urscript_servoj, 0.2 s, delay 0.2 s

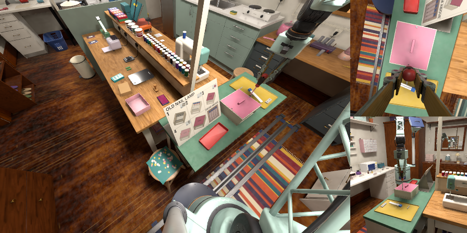R joints -4 38 90 0 53 -155, 861 60 1075, 0 0 -100, 36 93 0, 31. Torso joints 149. Base. Camera 41 245 1565, 48 27 -83, 50 -87 0
servoj([-0.0715, 0.6568, 1.5675, 0.0025, 0.9163, -2.7022])
rq_move(210)
set_torso([0.149])
set_base([0.000, 0.000, 0.0000])

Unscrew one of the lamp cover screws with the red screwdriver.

servoj([-0.0744, 0.6563, 1.5665, 0.0019, 0.9180, -2.0403])
rq_move(255)
